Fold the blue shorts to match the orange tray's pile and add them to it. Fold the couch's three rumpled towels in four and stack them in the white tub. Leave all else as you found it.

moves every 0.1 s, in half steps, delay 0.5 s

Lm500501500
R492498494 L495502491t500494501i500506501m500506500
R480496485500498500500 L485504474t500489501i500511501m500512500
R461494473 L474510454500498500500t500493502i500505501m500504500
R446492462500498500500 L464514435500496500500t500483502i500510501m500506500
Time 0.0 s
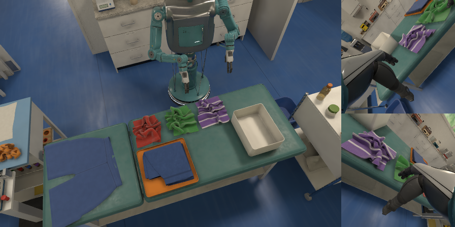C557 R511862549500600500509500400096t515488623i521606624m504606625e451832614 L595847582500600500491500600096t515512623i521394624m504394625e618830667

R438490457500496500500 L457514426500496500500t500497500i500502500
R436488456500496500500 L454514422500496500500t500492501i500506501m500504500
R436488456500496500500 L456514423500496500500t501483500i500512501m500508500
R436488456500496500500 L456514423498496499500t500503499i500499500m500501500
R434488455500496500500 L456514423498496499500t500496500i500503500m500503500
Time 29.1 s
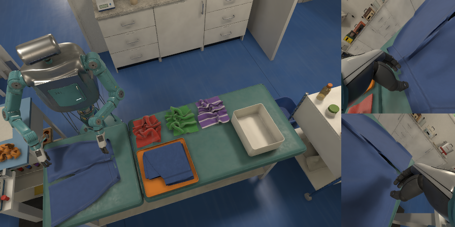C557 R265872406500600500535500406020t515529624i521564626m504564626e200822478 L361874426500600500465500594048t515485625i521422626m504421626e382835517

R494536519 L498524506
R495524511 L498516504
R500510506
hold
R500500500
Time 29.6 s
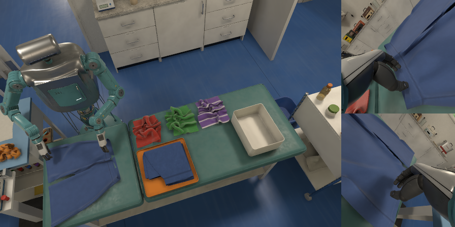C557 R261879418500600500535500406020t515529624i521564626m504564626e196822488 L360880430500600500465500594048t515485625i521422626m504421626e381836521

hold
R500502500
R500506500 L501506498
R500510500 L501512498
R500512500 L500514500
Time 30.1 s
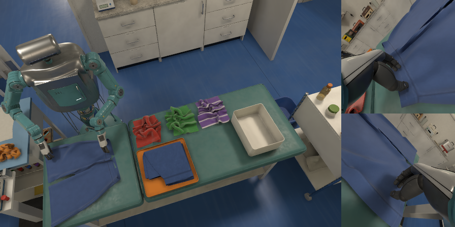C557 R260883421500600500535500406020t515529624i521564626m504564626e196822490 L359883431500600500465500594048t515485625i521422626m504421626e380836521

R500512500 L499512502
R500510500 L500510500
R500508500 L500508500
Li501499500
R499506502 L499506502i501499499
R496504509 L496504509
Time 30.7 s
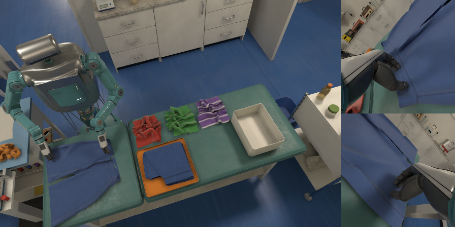C557 R260885421500600500535500406020t515529624i521564626m504564626e197823490 L359885431500600500465500594048t515485625i521422626m504421626e380836521

R492504518i499501500m499500500 L494504515
R490504524 L492504518m500501500
R490504524i499500499 L494506519t500501499
R491504522i500499499 L494506519
R491504522 L494504519
R492504525 L494506519m499502499
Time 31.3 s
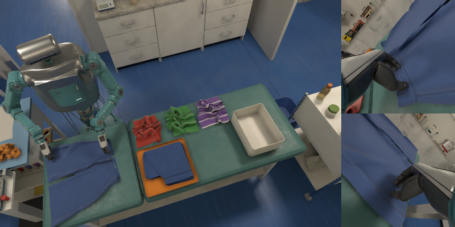C557 R260885422500600499535500406020t515530624i521565626m504565625e197822491 L359885432500600500465500594048t515484625i521421625m504421626e380836523

R492504525m501500500 L494506519
R490504524t500498501 L494504519t500501501i499501501
R490504524i501499500 L494504519
R490506524t500497500 L494506519
R491506522t500496500i500499500 L495506517i500502500m501501501
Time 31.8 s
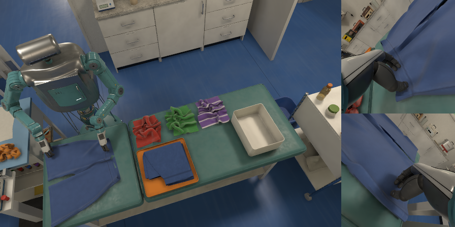C557 R258885427500600499535499406019t515531624i521565625m503564625e194821496 L357885436500600499465501594048t515484624i521421625m504421625e380836526

Ri500499500 Lt500503501
R497504507t500496501 Lt499503500
Rt500496501i500498500 Li500503499
Lt499503500
hold
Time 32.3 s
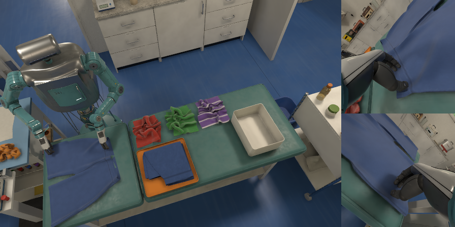C557 R256885433500600499535499406019t515531624i522565625m504565625e192818500 L356885440500600499465501594047t515483624i521420626m503422625e379837530

Rm500499500 L498506504t500503500
Rt500496501i499500500m499500500 Lt500503500
R497494501t499489500i500507500m499507499 L498496504t500509500i501494501m500494500
R497478501t500482500i500514500m499514499 L499480502t500512500i501490501m500490500
R500460496t500479499i500519500m500518500 L502462496t500512499i500491500m500490499
R503444493t500484500i500518500m501518501 L504446491t500504500i500496500m500496500
R505440487500502500500t500491500 L502440490t500498500
R504444484t500497500 L501442487501502498500t500496500m500502500
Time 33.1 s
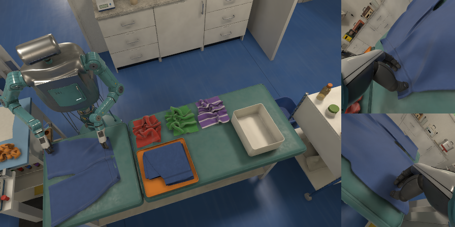C557 R256885434500600500535500406024t515526625i521565625m504566625e192818501 L356885440500600500465500594051t515487624i521422625m504421625e379837530

R503448482500504500500 L502448484m500501500
R505448478 L503450482502504501500
R506448474498504499500 L504450480
R505450472 L503450477500504500500
R504452469498502499500 L501450477e506492459
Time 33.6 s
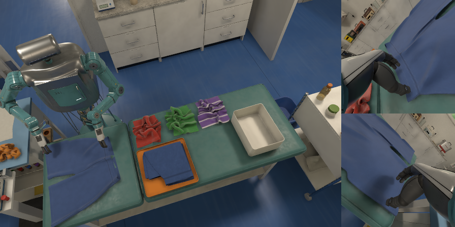C557 R256872431500600500534500406068t515505624i521588625m504588626e189815497 L356872438500600500465500594066t515494624i521413626m504413625e380836526

R505450463498504499500 L502450475500502500500
R508452460498504499500 L503452473500502500500
R509452458 L504454469500504500500
R506454455498502499500 L503456467
R505456452498504499500 L504456465500504500500
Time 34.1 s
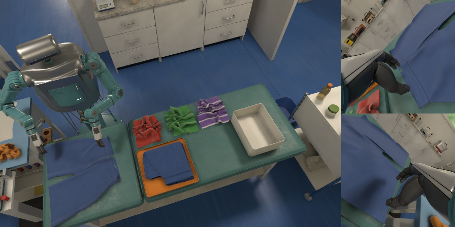C557 R257859425500600499532499405068t515505624i521588625m504588626e189815491 L357860434500600500468500595064t515493624i521414626m504413625e380836520

R506458448498504499500 L504456465
R508458445498504499500 L505458463500502500500e508476449
R508458440 L504460460500502500500e519468445
R509460437498502499500 L505460457500504500500e518466447
R510462435497504501500 L504462454500504500500e507468451
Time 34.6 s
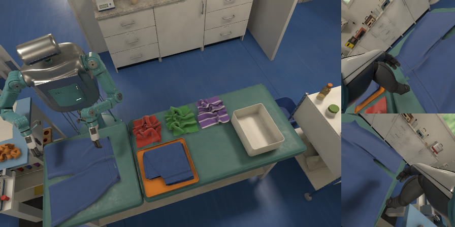C557 R259846413501600497529497404068t515505624i521588625m504588626e192816478 L358846425500600500471500596064t515493624i521414626m504413625e381832505

R509464432497504501500 L504464454500504500500e514464452
R509466428496502498500 L505466452e517460453
R508468423496502498500 L506468450500502500500e514460456
R509470421498504499500 L505470448499504502500e514456456
R511474418498504499500 L505472446e509456458
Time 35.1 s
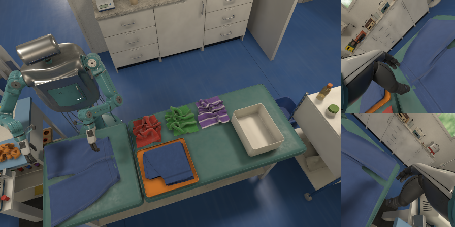C557 R261836399501600496526496404068t515505624i521588625m504588626e198815466 L359836415500600501473499596064t515493624i521414626m504413625e383826494

R512476414496504498500 L507474442500502500500e508454460
R511478411 L505476441498504499500e505452461
R510480409496502500500 L506480440e498456462
R512482405496504500500 L507482438499504502500
R511486401 L507486436
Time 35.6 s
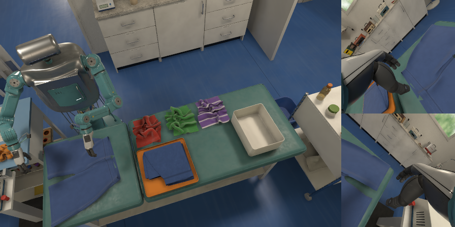C557 R264827376501600495523494403068t515505624i521588625m504588626e210811449 L360827401500600501476499597064t515493624i521414626m504413625e387813479

R511488396496504498500 L506486433498504499500
R511492402 L506490435
R510496413 L504494443498502499500
R508498430496502500500 L504498454
R505500446 L504498465
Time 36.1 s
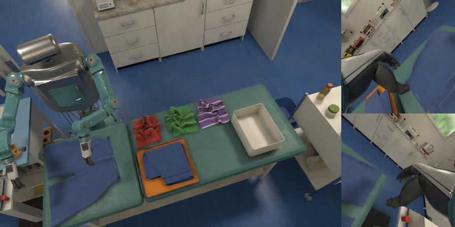C557 R267822352501600493521493402068t515505624i521588625m504588626e224803435 L361822384500600501479499598064t515493624i521414626m504413625e385801469

R503502467497502501500 L502498479
L501500492498502499500
hold
hold
hold
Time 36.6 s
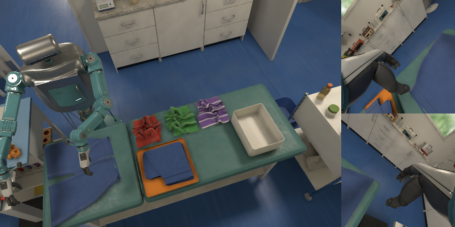C557 R269820331502600492519491402068t515505624i521588625m504588626e239788425 L363821370500600501481499598064t515493624i521414626m504413625e377791462

L500500500 B501497506
R500500500 B504491521
B508485538
B510480549
B510480550
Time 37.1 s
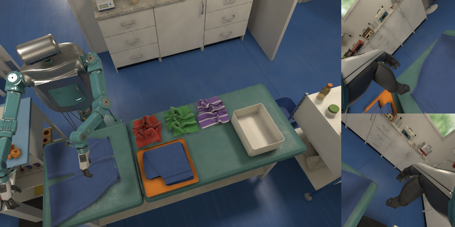C557 R269821329502600491518491402068t515505624i521588625m504588626e241786425 L363821369501600500482500598064t515493624i521414626m504413625e377790461

B508484540
B505491522
hold
hold
hold
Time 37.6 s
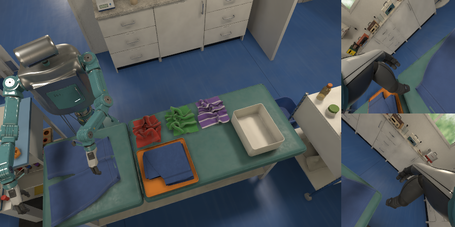C557 R291821321503600491532491406068t515505624i521588625m504588626e250786412 L378821374501600500468500595064t515493624i521414626m504413625e379790467

hold
hold
L500502500
R500508500e503510499 L500508500e498510499
R500520500e503526499 L500520500e497526497
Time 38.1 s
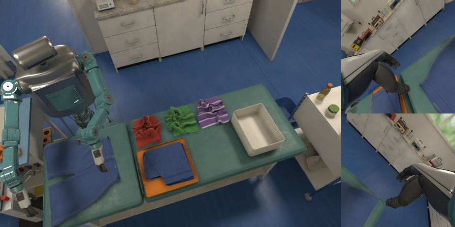C557 R297820319503600491535491407068t515505624i521588625m504588626e252786408 L382820375500600500464500593064t515493624i521414626m504413625e380790468

R503534499e502542496 L501532498e498542495
R501542498e499552493 L501542498e500554494
R501550498e498560495 L500550500502500501500e500560494
R500552500502500501500e498562495 L500552500e502560494
R500550500e499562493 L501550498e502560494
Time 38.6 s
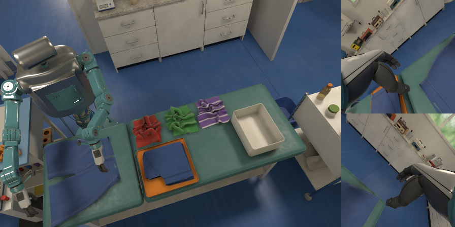C557 R297822319503600491535491407068t515505624i521588625m504588626e252787408 L382822375500600500464500593064t515493624i521414626m504413625e380791468

R500544500e497560492 L503544499e504560495
R500542500e496560494 L500542500e504558495
R500544500e496558494 L500544500e504558495
R500542500e497558492 L500542500e505556493
R499542497e497558492 L500542500e505556493
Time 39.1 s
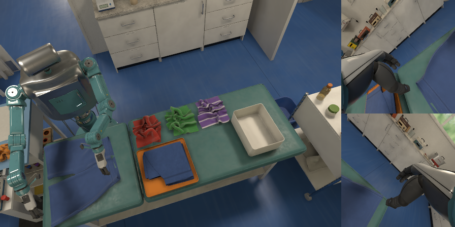C557 R297836319503600492535492407068t515505624i521588625m504588626e252804407 L382835375500600501464499593064t515493624i521414626m504413625e380808467

R498540499e497556492 L500540500e506556492
R500542500e497558492 L500542500e505556493
R502542501e497558492 L500542500e505558493
R500544500e497558492 L500544500e503558493
R500542500e497556492 L500542500e503556493
